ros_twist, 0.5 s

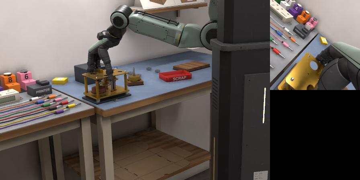R 334 442 102, 0 0 -100, 83 56 0, 101, tips 20 -4 150, 27 120 151, 5 113 150, -17 114 145. Base. Camera -1268 537 510, 95 -14 -29, -15 -99 -4

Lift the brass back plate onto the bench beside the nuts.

twist: {linear: {x: -0.001, y: -0.001, z: 0.045}, angular: {x: 0.00, y: 0.00, z: 0.00}}
gripper: {position: 0.087}
thumb: {thumb_x: 0.000, thumb_y: 0.000, thumb_z: 0.000}
index: {index_x: 0.000, index_y: 0.000, index_z: 0.000}
middle: {middle_x: 0.000, middle_y: 0.000, middle_z: 0.000}
ring: {ring_x: 0.000, ring_y: 0.000, ring_z: 0.000}
cmd_vel: {linear: {x: 0.000, y: 0.000}, angular: {z: 0.000}}
